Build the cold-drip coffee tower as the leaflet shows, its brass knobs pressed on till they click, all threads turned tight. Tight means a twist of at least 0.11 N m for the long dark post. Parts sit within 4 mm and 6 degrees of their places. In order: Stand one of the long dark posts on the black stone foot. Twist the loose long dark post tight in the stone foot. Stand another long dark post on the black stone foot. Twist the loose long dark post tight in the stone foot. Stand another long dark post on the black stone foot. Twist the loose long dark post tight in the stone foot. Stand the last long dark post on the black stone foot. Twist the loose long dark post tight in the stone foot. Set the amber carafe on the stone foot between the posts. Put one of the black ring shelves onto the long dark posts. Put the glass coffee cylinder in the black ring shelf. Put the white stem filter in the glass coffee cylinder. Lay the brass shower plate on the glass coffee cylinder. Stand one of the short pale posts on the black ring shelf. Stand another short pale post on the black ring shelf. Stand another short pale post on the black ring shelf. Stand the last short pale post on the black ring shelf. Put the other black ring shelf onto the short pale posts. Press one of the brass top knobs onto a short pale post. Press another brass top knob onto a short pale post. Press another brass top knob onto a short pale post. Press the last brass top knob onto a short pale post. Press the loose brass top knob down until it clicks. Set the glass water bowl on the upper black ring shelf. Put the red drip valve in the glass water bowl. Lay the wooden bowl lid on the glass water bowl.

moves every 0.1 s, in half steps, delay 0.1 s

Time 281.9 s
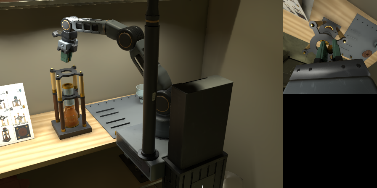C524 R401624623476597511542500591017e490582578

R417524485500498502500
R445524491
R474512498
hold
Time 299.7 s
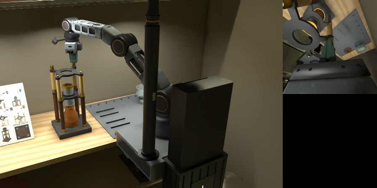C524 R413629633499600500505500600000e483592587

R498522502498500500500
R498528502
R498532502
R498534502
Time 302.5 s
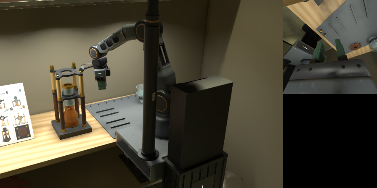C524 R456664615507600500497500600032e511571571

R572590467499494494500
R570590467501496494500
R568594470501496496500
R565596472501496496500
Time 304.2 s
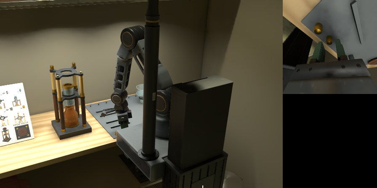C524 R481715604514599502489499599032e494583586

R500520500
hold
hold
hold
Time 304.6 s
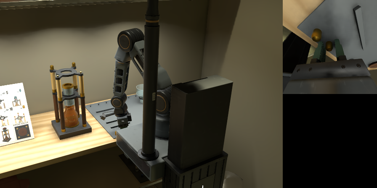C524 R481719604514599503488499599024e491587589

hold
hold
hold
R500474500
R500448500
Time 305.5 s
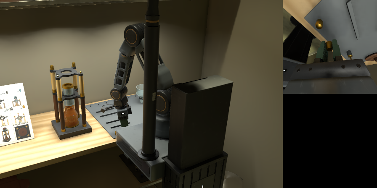C524 R480704604514599502489499599017e502576579

R456408497500508500500
R446400495500510500500
R440396494500512500500
R438396494498512500500
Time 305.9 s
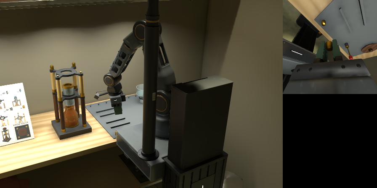C524 R470683603513599502496499600017e512570568

R436398496498510500500
R436398496500510500500
R436398494500512500500
R436398496500512500500
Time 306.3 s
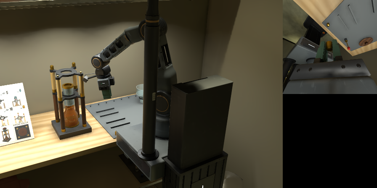C524 R456659601513599500504499600017e514569565

R434398495500512500500
R432400495498512500500
R424408494498512500500
R414418494500512498500
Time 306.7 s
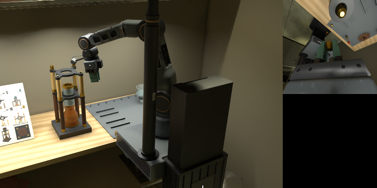C524 R442636599513599498513501599017e509571566

R398440492500514500500
R386466490500514500500
R384496489500514500500
R390518488500512500500
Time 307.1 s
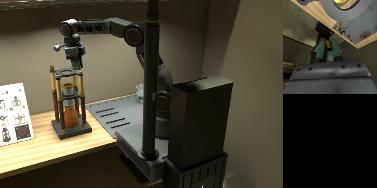C524 R423625597514599496521501598017e495577569

R414526492500510502500
R442526495
R472516497502504500500
hold
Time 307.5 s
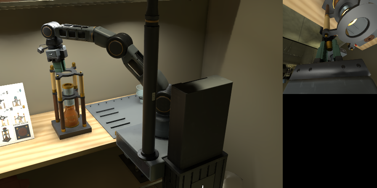C524 R403629594513599495528501596017e477591572

R498502502
hold
hold
hold
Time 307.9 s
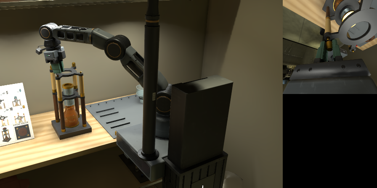C524 R403629594513599496529500596017e476592572

hold
R500502500
R498506498
R498508498
R498510498
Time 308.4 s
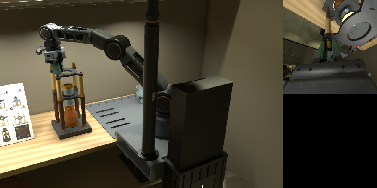C524 R402630594513599496529500596017e476592572

R500512498
R500512500
R500510500
R500510500
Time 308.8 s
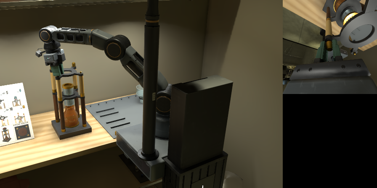C524 R402633594513599496529500596017e476591572

R500510500
R500510500
R500514500
R500520500498500500500
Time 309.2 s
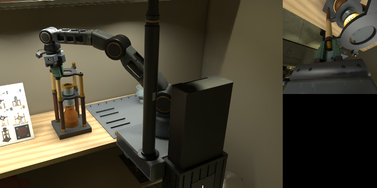C524 R402634594513599496529500596017e477591572

R500524500
R500528502
R500530502
R500534502
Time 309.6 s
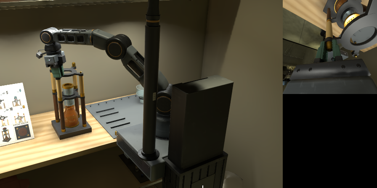C524 R402635593511599495529501596017e477591572

R500540502
R498544502
hold
R498502502499500496500
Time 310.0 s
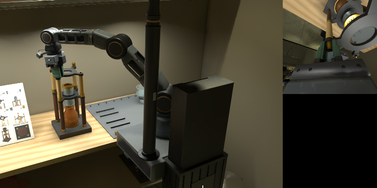C524 R402635593510599496529501596017e477590572

hold
hold
hold
hold
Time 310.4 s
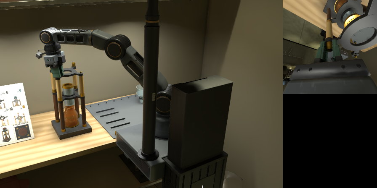C524 R402635594512599495529501596017e477591572

hold
hold
R502502502500500498516
hold
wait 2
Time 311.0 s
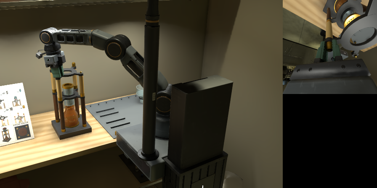C524 R402635594512599495529501596021e477591572

hold
hold
hold
hold
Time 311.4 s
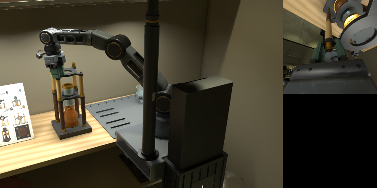C524 R402635594513599495529501596033e477591572

R500476500
R504452499
R518450499
R538458502500502500500
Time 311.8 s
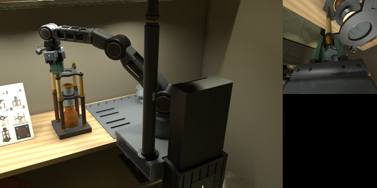C524 R404627594513599495529501596033e478590572

R562460504500506500500
R583462503500508500500
R589482502500508500500
R587512502500508498500
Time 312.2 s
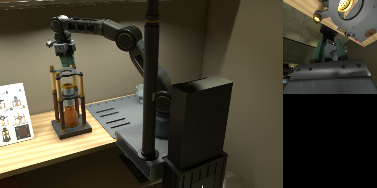C524 R420620595512599495534501594033e494578569

R583550503500508498500
R578578505500510500500
R570596503500510500500
R561604502500508498500
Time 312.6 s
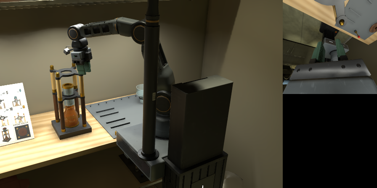C524 R436633596511599494540501592033e506572566

R557608501500508498500
R556608503500508500500
R554606503500508500500
R554606503500508500500
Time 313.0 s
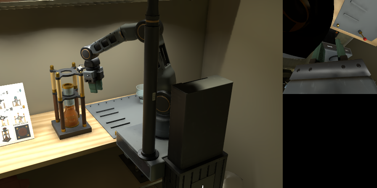C524 R450660596512599493546501589033e510570566

R555608501500508500500
R555606501500508500500
R554606503502508500500
R552606502502508500500
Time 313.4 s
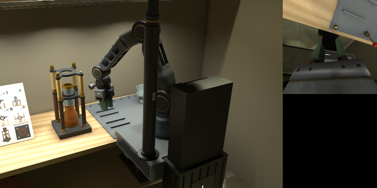C524 R460682597511599493551501586033e507572569

R548604502500508500500
R542600501500508500500
R530580501500506500500
R518552501502504500500
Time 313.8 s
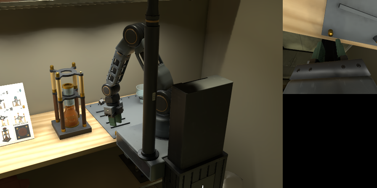C524 R471706598511599492557500582033e495580581

R508526501
hold
R500500500500500500500
hold
R500502500
R498520500
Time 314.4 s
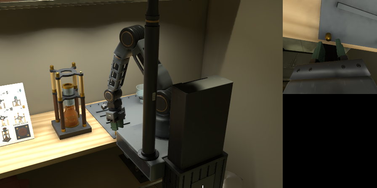C524 R472710598511599493558500582033e493582583

R496538497498500500500
R498538498
R500530500500500500467
R500516500
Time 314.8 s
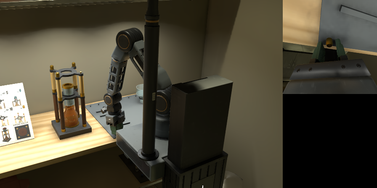C524 R471716597511599492558500582033e489587586

hold
hold
hold
hold
